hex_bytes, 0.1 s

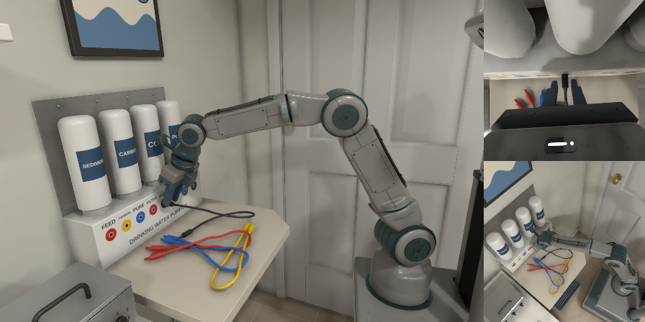R -221 333 757, -42 89 19, 43 0 90, 26. Base. Camera 424, -2 29 96, 100 6 0

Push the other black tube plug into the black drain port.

7D57F07A286581B74CC3D800800800
